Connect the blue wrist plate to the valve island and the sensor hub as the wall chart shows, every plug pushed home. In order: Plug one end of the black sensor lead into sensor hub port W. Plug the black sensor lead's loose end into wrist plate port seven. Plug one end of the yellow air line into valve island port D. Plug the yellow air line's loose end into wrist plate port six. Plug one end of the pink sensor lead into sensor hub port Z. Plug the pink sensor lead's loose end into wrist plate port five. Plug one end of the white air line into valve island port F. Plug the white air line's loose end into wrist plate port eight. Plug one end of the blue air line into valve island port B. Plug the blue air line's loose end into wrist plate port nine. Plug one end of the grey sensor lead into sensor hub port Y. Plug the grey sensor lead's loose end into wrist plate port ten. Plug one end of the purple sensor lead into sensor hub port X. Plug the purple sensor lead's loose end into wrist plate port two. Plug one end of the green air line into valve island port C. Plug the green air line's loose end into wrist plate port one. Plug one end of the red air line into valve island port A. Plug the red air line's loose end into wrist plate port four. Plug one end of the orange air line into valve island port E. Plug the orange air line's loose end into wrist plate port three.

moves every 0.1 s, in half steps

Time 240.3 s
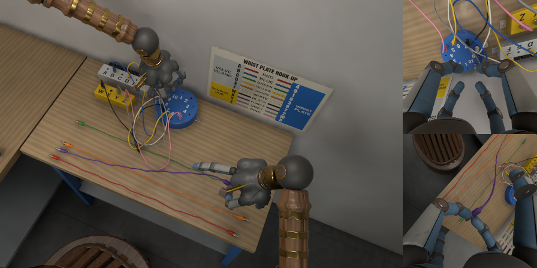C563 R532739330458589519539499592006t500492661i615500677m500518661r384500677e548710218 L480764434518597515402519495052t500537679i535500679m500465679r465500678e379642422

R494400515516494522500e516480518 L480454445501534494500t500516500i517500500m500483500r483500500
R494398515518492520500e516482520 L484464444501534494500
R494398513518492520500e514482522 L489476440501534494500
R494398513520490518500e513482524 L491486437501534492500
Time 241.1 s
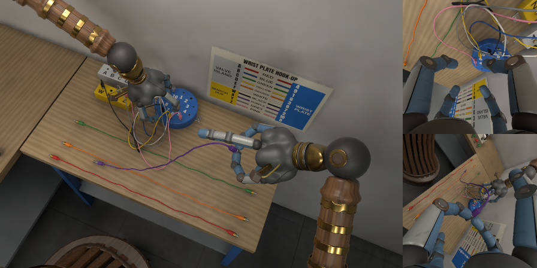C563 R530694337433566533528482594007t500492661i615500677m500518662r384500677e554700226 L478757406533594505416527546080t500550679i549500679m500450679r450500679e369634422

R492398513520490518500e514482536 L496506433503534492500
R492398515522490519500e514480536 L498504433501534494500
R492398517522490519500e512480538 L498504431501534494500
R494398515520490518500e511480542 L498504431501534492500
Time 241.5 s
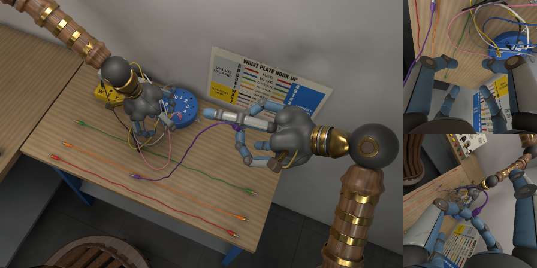C563 R529674340424553536525472593007t500492661i615500677m500518662r384500677e557695232 L478758392538593498430530565080t500550679i549500679m500450679r450500679e369635423

R492406513518492518500e509484541 L496506433501534492500
R492418513516492516500e508484537 L496506433503534492500
R493430511514494514500e506486533 L498508429503532494500
R493444509513496512500e505490529 L501514420501532494500
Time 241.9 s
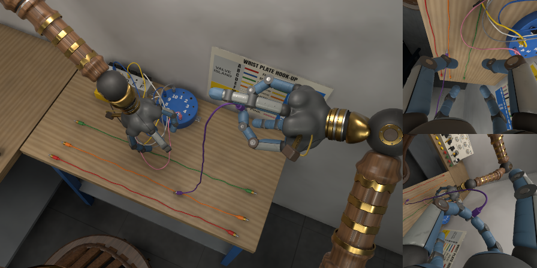C563 R528654343416539537523463590007t500492661i615500677m500518662r384500677e559691239 L479761375541590488454532583080t500550679i549500679m500450679r450500679e372637423

R495458505509496509500 L504524414501530494500
R496470504507496507500 L506536412503524494500
R496480504 L507540422500516496500
L508536436500508498500
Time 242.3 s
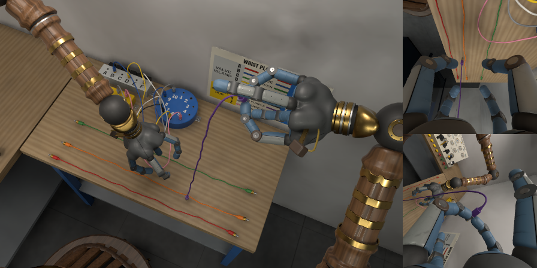C563 R528648343414534537522460589007t500492661i615500677m500518662r384500677e560690242 L481769357542589482469532590080t500550679i549500679m500450679r450500679e380649422

L505528454
L502520468
L500512484
hold
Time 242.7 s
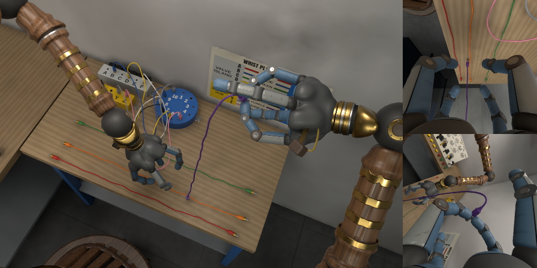C563 R528648344414534537522460589007t500492661i615500677m500518662r384500677e560690242 L482773351542589483469532590080t500550679i549500679m500450679r450500679e384657421

hold
L496498500
hold
hold
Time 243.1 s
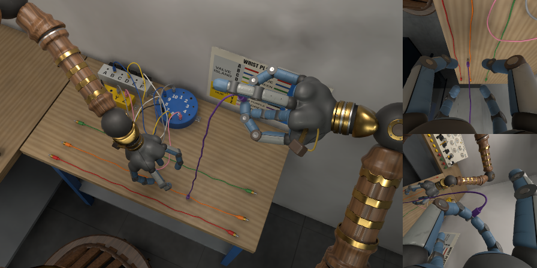C563 R528648344414534537522460589007t500492661i615500677m500518662r384500677e559690242 L482773351542589483469532590080t500550679i549500679m500450679r450500679e384657421

hold
R494498499
hold
hold
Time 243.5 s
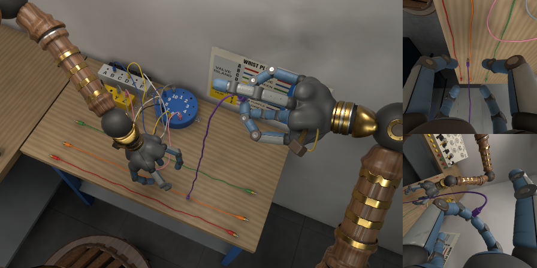C563 R528648344414534537522460589007t500492661i615500677m500518662r384500677e559690242 L482773351542589483469532590080t500550679i549500679m500450679r450500679e384657421

hold
hold
hold
hold
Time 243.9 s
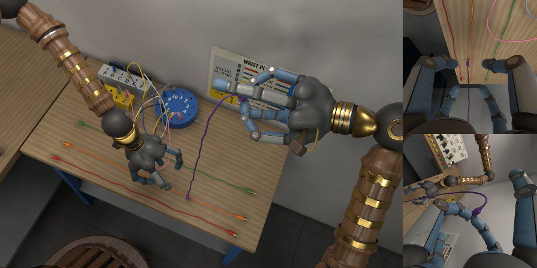C563 R528648344414534537522460589007t500492661i615500677m500518662r384500677e559690242 L482773351542589483469532590080t500550679i549500679m500450679r450500679e384657421

hold
hold
hold
hold
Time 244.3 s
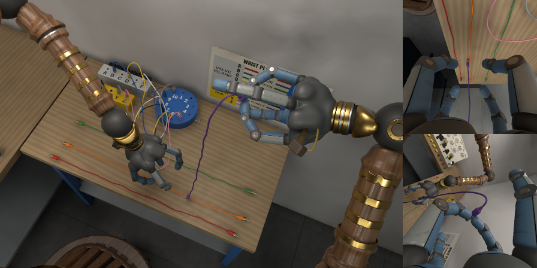C563 R528648344414534537522460589007t500492661i615500677m500518662r384500677e559690242 L482773351542589483469532590080t500550679i549500679m500450679r450500679e384657421

hold
hold
hold
hold
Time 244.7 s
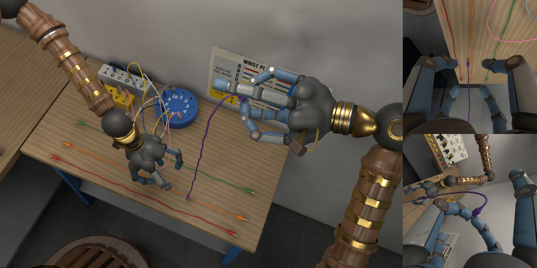C563 R528648344414534537522460589007t500492661i615500677m500518662r384500677e559690242 L482773351542589483469532590080t500550679i549500679m500450679r450500679e384657421

hold
hold
L505518495t500497500i497500500m500503500r503500500
L514540488500502502500t500491500i491500500m500509500r508500500
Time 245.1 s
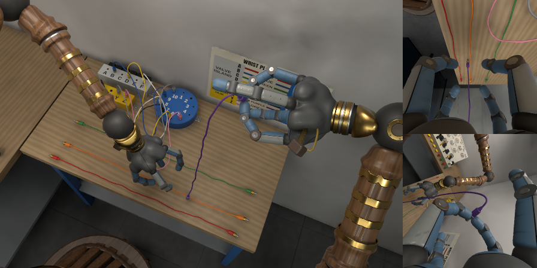C563 R528648344414534537522460589007t500492661i615500677m500518662r384500677e559690242 L482774350542589483469532590079t500549679i549500679m500451679r451500679e385659421

L520558482500500504500t500488500i488500500m500512500r511500500e546540483
L524568481500500504500t500488500i488500500m500512500r511500500e551544480
L531570477502500504500t500493500i490500500m500510500r511500500
L539562476t500496499i494500498m500506498r506500498
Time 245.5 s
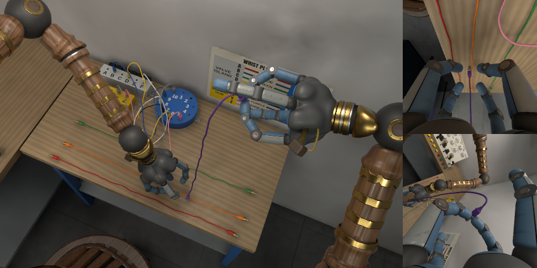C563 R528648344414534537522460589007t500492661i615500677m500518662r384500677e559690242 L490791345538591482469531590049t500535679i534500679m500466679r465500679e396669417

L549546474t500498500i498500500m500502500r501500500
L558532471500500500500t500495500i496500500m500504500r504500500
L545524477t500490500i491500501m500509501r509500501
L526518487t500499499i498500499m500503499r502500499
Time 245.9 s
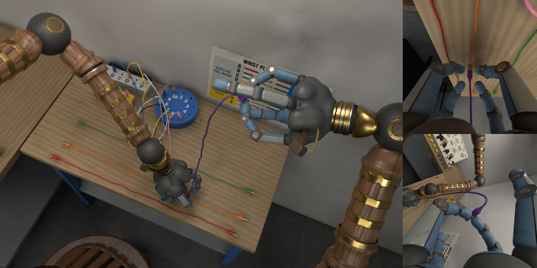C563 R528648343414534537522460589007t500492661i615500677m500518662r384500677e559690242 L501799340537591482469530590036t500527679i528500679m500472679r471500679e407677410

R494498499 L509514495t500494497i490500496m500510496r509500496
L498510500t500497500i496500500m500504500r504500500
Lt500498502i498500502m500502502r501500502e509500495
L496500500t500499502i500500502r500500502
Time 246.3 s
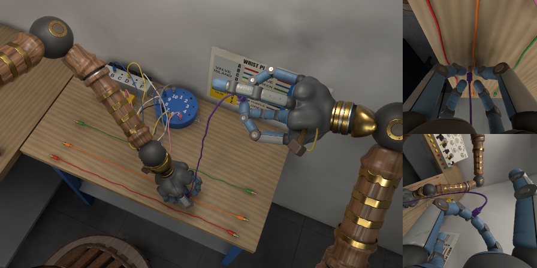C563 R528648344414534537522460589007t500492661i615500677m500518662r384500677e559690242 L502801340538591482469530590030t500525679i524500679m500476679r474500679e409679408

Lt500497499i495500498m500505498r504500498
Lt500491495i487500493m500513493r513500494
Lt500496500i496500500m500505500r504500500
Lm500500503r500500503
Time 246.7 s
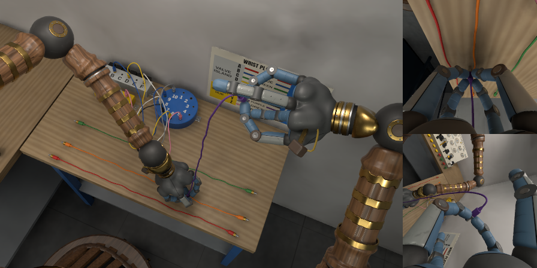C563 R528648343414534537522460589007t500492661i615500677m500518662r384500677e559690242 L502801340538591482469530590015t500519676i516500675m500484676r482500676e409679408

Lt500500502i507500503m500499503r493500503
Lt500497501i505500501m500503501
Lt500496500m500505500
Lt500496501m500505500
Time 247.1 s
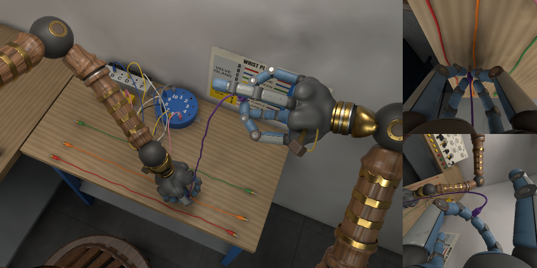C563 R528648344414534537522460589007t500492661i615500677m500518662r384500677e559690242 L502801340538591482469530590013t500517679i523500679m500484680r476500679e409679408

Lt500499500m500502499
Lt500494496i491500496m500509494r509500496
Lt500489493i483500492m500517489r517500492
Lt500485491i480500489m500521487r520500489
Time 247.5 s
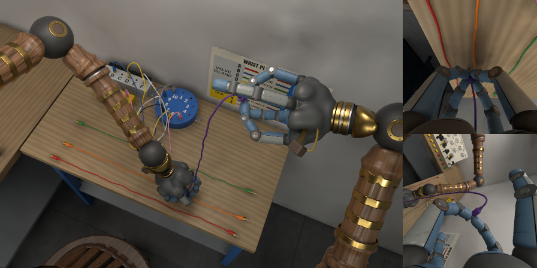C563 R528648344414534537522460589007t500492661i615500677m500518662r384500677e559690242 L502801340538591482469530590008t500515678i514500675m499487677r484500675e409679408

Li487500492m501519488r513500492
Li489500493r511500493
Lr511500494
hold
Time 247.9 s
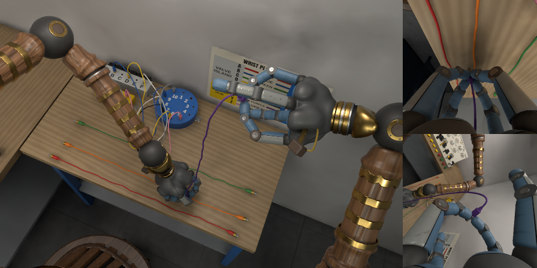C563 R528648344414534537522460589007t500492661i615500677m500518662r384500677e559690242 L502801340538591482469530590008t500515678i514500675m500488677r484500674e409679408

hold
L488474503
L477448507
L466428514
